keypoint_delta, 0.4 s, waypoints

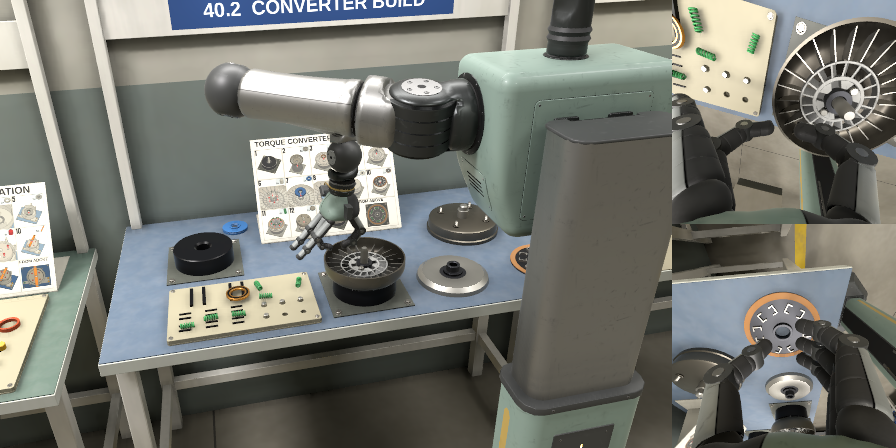R 608 704 1364, -14 99 -6, 22 -3 -98, 27, tips 0 -23 145, 23 22 146, 0 21 146, -23 22 146. L -15 699 1203, -10 99 -3, 92 10 38, 20, tips 0 20 129, 23 -99 132, 0 -18 130, -23 -99 132. Base. Camera 827, -1 47 88, 100 2 0

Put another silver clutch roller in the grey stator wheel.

R499500500499501504501500495t500500500i500500500m500499499r500500500 L394517481495501500504497470t500501500i500497497m500500500r500496497 B500500500
